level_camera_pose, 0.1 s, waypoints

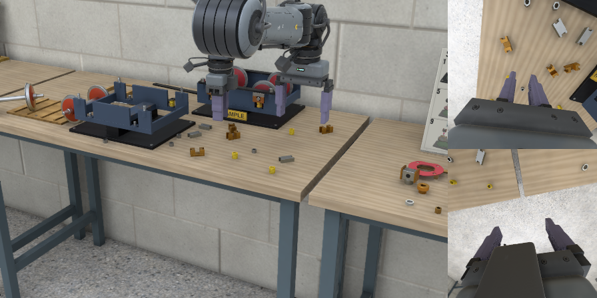R 175 428 1215, 0 100 0, 88 0 -48, 94. L -12 529 1499, -1 100 -1, 35 1 94, 28. Base. Camera 638, 0 39 92, 100 0 0
R544607554500600500588500452094 L497632625499600499535501594028 B500500500

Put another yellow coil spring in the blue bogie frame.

R544607554500600500588501452094 L503637615500600499536501593028
